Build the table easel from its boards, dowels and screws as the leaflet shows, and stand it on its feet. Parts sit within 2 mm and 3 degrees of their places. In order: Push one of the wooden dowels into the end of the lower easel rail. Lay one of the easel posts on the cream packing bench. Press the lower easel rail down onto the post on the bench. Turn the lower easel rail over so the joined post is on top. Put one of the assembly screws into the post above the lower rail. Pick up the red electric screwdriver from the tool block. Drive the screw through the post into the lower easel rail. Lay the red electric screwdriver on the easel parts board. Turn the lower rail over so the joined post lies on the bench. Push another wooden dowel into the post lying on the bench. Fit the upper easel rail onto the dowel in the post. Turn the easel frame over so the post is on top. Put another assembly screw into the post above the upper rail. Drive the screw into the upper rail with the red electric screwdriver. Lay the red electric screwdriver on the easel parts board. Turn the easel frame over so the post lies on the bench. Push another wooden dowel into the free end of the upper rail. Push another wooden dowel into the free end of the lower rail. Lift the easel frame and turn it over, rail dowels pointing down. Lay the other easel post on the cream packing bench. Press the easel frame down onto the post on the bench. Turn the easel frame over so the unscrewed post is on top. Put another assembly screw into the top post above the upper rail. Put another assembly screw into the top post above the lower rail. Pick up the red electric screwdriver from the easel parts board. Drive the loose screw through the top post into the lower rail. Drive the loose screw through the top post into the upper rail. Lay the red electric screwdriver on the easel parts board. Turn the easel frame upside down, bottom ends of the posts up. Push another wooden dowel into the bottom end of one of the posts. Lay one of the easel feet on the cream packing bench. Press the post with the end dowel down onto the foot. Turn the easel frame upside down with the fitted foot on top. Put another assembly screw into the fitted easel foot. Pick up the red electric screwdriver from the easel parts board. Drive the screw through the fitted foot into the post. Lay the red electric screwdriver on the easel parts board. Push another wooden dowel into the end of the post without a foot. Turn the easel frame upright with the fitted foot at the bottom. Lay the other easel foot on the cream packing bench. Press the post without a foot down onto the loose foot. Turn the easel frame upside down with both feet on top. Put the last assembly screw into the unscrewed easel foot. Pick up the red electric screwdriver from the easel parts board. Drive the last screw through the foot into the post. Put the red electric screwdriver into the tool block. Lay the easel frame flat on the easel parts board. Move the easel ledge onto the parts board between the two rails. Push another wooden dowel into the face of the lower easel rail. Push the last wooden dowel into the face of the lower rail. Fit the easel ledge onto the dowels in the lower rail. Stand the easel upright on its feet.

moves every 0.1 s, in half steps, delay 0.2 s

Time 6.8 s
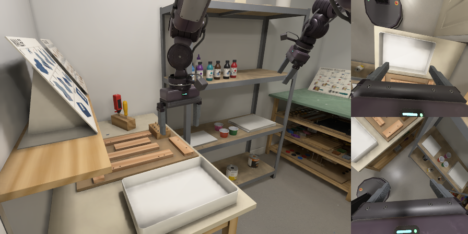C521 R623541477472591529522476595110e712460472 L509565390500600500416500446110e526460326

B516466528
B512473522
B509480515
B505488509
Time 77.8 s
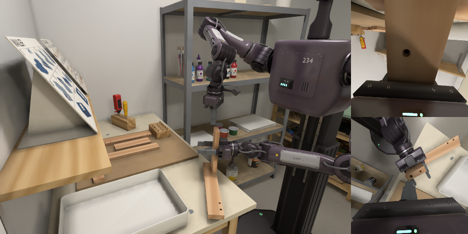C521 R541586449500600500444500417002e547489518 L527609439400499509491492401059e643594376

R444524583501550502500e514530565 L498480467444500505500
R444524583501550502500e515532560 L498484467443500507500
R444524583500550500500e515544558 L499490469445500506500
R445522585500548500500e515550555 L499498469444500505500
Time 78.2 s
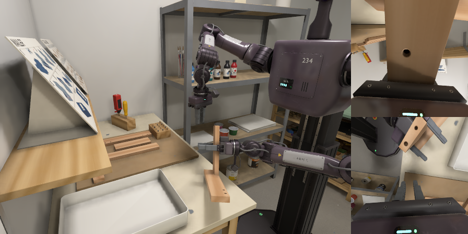C521 R528592468500600500417500444020e551495533 L527604432400499509492453412059e640590367

R446524587501548502500e517542545 L499502469442500506500
R445524585501550502500e517528532 L498506467443500507500
R444522583501550502500e513526525 L498514467445500506500
R443522582501550502500e509534522 L498518467442500506500
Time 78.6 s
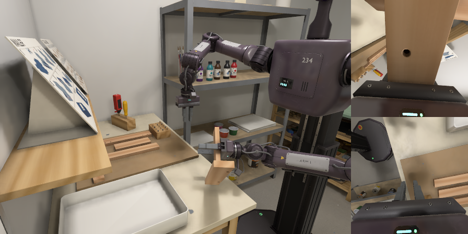C521 R515598487500600500402500479020e555505544 L526605426400499510495420440059e637586360

R444524583501548502500 L499524469442500506500
R445524585500548500500 L499528469442498506500
R445522585500550500500 L499524469442498506500
R445522585501550502500 L501522468444500505500e485482485
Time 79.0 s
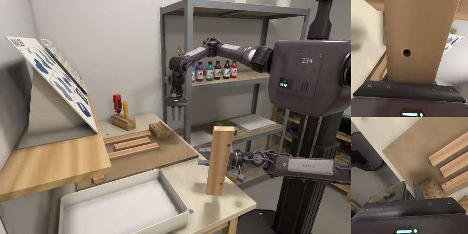C521 R502603505500600499401500516020e557511549 L525611419400499510499402480059e636583357

R446522582501548502500e485518488 L501516468444500505500e484480482
R446522582503548501500 L498510467444500505500e484482483
R444522583501550502500e472524472 L499506469444500505500e487482484
R443522582501550502500 L498502467444500505500
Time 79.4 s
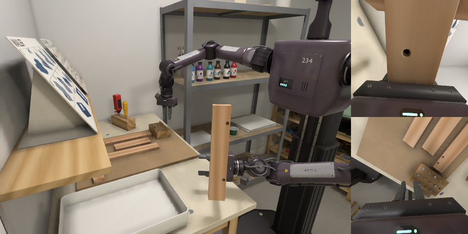C521 R489609524501600500415501552020e555515547 L525615412400500509502403523059e633579353

R453522574500544500500 L498502467444500505500
R460516562501536502500 L499500469445500506500
R473508543501526502500 L501498468445500506500
R484502526501516502500 L501498468446500506500
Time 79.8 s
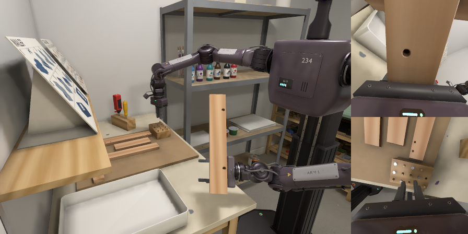C521 R477614540501600500437501578020e548520539 L524616405400501509505422563059e632575349

L499500469446500506500e485478488
R503498501 L499504469446500504500
L499506469446500504500
R504498500 L499510469448500505500
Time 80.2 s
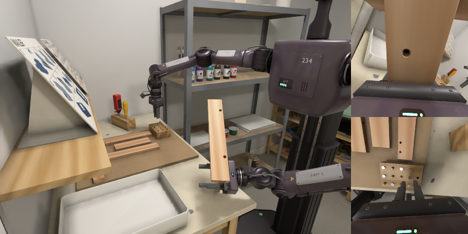C521 R474615544500600500443500582020e546522536 L524617398400501509508456590059e629570346

L499512471455500505500
L499512476463500503500
L502514486476500501500
L503512492487500500500
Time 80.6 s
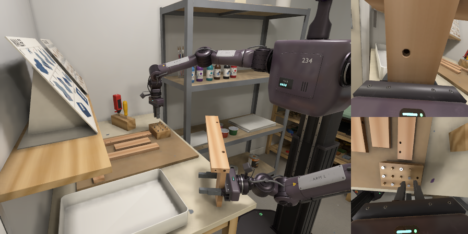C521 R474615544500600500442500582020e546522535 L523620392400501509509492599059e628569345

L504510495496500500500
L504506498
L503502501502500499500
hold
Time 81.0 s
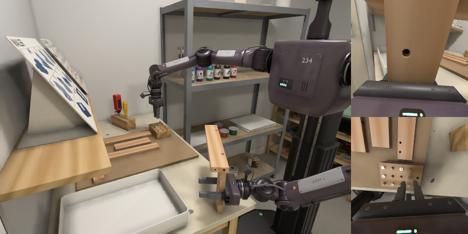C521 R474615544500600500442500582020e546522535 L523622391400501509509499600059e628569345

hold
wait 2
R505496497
hold
hold
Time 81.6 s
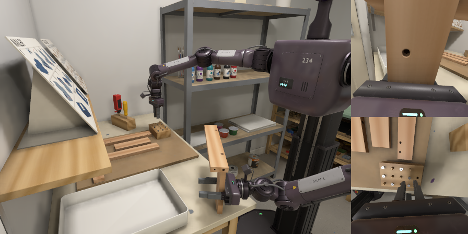C521 R474615544500600500442500582020e546522535 L523622391400502509509499600059e628569345

hold
R504504500 L504500500
R504514500
R504528498 L503500501
R504538498 L502500499500500500500
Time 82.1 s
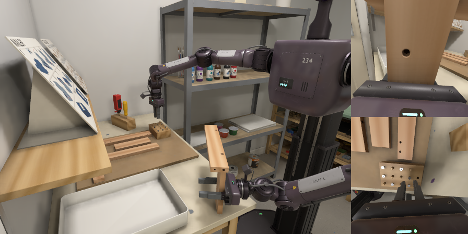C521 R475617544500600500442500582020e546523535 L523622391400501509509499600059e628569345

R504542500500502500500
R504536500 L502502499
R504524498
R504512498
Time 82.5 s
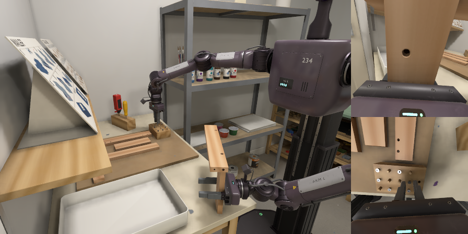C521 R474626544500600500443500582020e544528532 L523622391400502509509500600059e628569345

hold
hold
R504496500500500500480
hold
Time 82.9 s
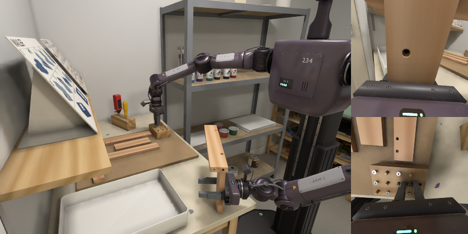C521 R474628544500600500443500582020e544529531 L523622391400502509509499600059e628569345

hold
R504498498
hold
hold
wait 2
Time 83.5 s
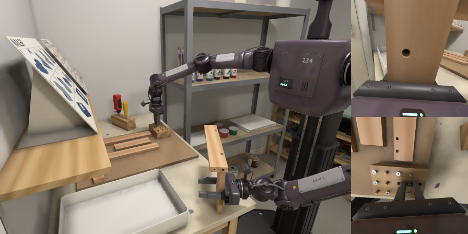C521 R474628544500600500443500582019e544530531 L523622391400502509509499600059e628569345

hold
hold
R504490498
R504480498
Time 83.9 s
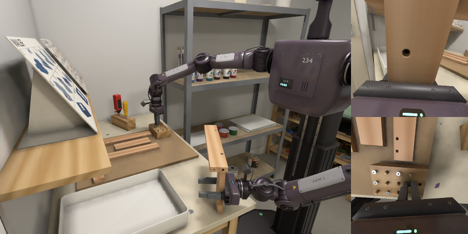C521 R474628544500600500443500582008e544530531 L523622391400502509509499600059e628569345

R504464498
R506450499
R506438495
R509432486500498500500
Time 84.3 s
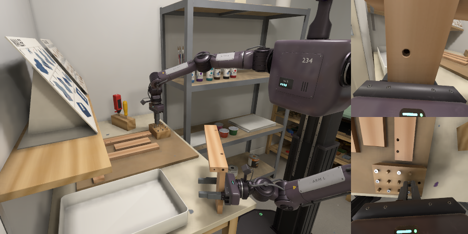C521 R474622544500600500443500582008e545525534 L523622391400502509509499600059e628569345

R516434471500494500500
R525438453500492500500
R531444434502488499500
R536448418502486499500
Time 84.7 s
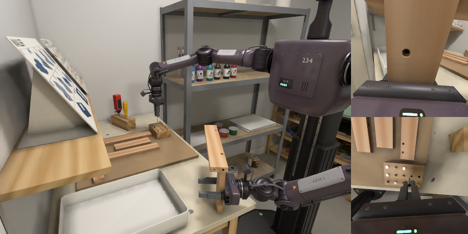C521 R476608540500600500441500580008e549518541 L523622391400502509509499600059e628569345

R539450412499486498500
R539450412499486498500e506478503
R539450412499484498500e503472496
R541452411499484498500e495470487
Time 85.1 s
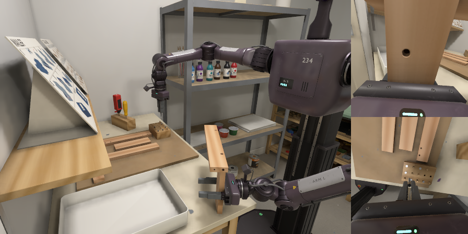C521 R484597522500600500433500574008e553513545 L523622391400502509509499600059e628569345

R539452412499486498500e495464482
R539450412500486500500e491458475
R539450412500484500500e491456471
R541450411499484498500e488458464
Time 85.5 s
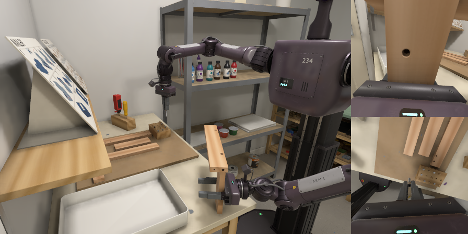C521 R493586503500600500425500566008e553505542 L523622391400502509509499600059e628569345

R539452412499484498500e488458459
R538452410500484500500e489452454
R540456409500484500500e494442446
R540462409499486498500e496444441
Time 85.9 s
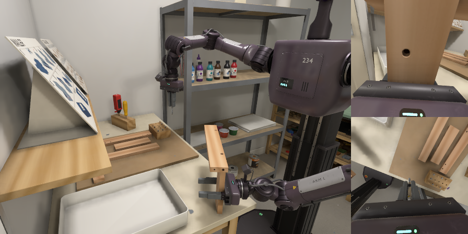C521 R501576484500600501417500556008e552496535 L523622391400502509509499600059e628569345

R542470408499486498500e492460441
R541478406498484501500e493466438
R542488403498484501500e493468431
R544492403499484498500e491476428
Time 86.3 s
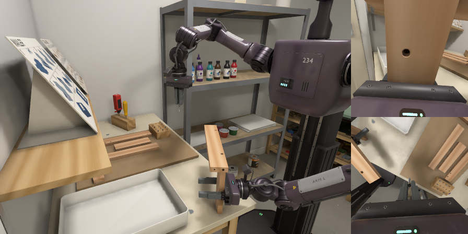C521 R510568464500600501411500546008e551485522 L523622391400502509509499600059e628569345

R544496403499484498500e488486425
R542498403500486500500e490492424
R543498401498486501500e492496421
R543500401498484501500e497498418
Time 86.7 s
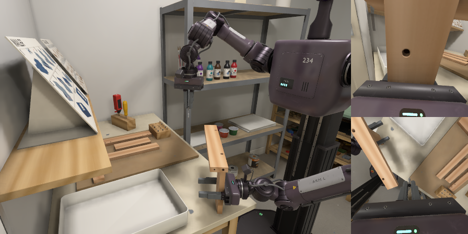C521 R520567442501600501406500535008e550481506 L523622391400502509509499600059e628569346

R544500403500484500500e501500416
R544498403499486498500e506502413
R542498403497484499500
R543500405498484501500
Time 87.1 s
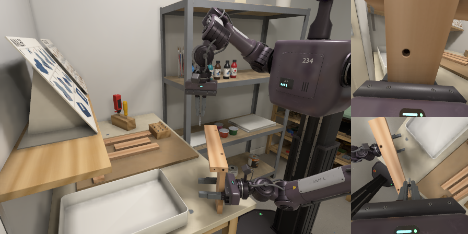C521 R529567420501600501403500524008e550480488 L523622391400502509509499600059e628569346

R539502412500486500500
R537508420500488500500
R527514440498490501500
R518516461498494501500
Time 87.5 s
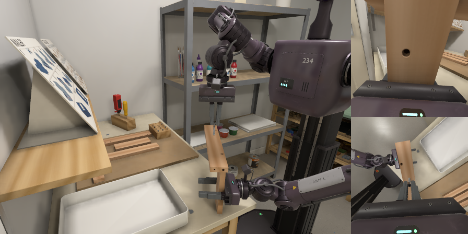C521 R538568400501600501401501513008e555483470 L523622391400502509509499600059e628569346

R510514484e507508478
R503512496
hold
R500502504
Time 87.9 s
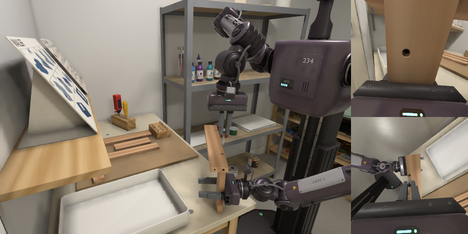C521 R542571392501600501400501509008e557484464 L523622391400502509509499600059e628569346

hold
hold
hold
hold
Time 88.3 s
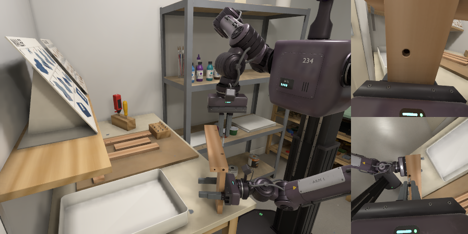C521 R542572392501600500400501509008e556485465 L523622391400502509509499600059e628569346

R500500504
R498500505
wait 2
R502504504
R504510503
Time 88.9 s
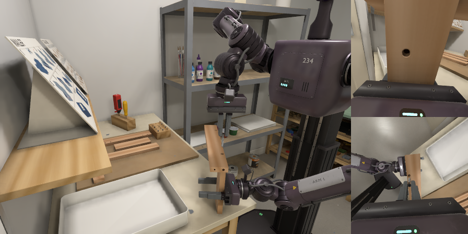C521 R541572392501600500400501509008e556485465 L523622391400502509509499600059e628569346

R503518501501498502500
R503522501503498501500
R503524501503500501500
R503524501
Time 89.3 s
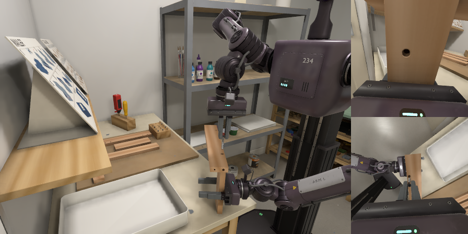C521 R542576392500600502400500508008e556486464 L523622391400502509509499600059e628569346

R504520503
R502516504
R501516502
R501516502
